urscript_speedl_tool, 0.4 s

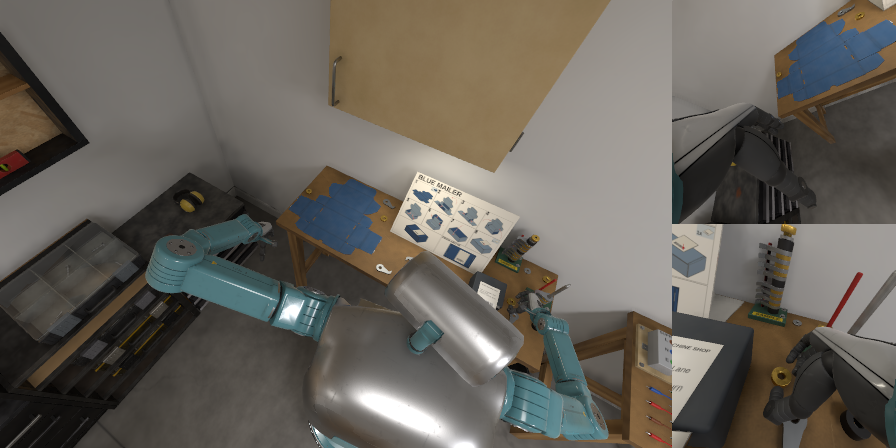R 749 1128 420, -31 90 32, 72 0 69, 27, tips 16 18 107, 16 76 108, 6 43 74. L -216 958 557, -2 98 -17, -11 -17 -98, 96, tips 15 12 123, 21 -106 124, 4 -106 125. Base. Camera 1149, 3 82 57, 100 -4 0

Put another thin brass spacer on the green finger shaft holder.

speedl(in_tool([-0.023, 0.022, 0.055, 0.00, 0.00, 0.00]), a=5) # right
rq_move(184) # right
set_thumb([0.000, 0.000, 0.000]) # right
set_index([0.000, 0.000, 0.000]) # right
set_middle([0.000, 0.000, 0.000]) # right
speedl(in_tool([0.000, 0.000, 0.000, 0.00, 0.00, 0.00]), a=5) # left
rq_move(0) # left
set_thumb([0.000, 0.000, 0.000]) # left
set_index([0.000, 0.000, 0.000]) # left
set_middle([0.000, 0.000, 0.000]) # left
set_base([0.000, 0.000, 0.000])
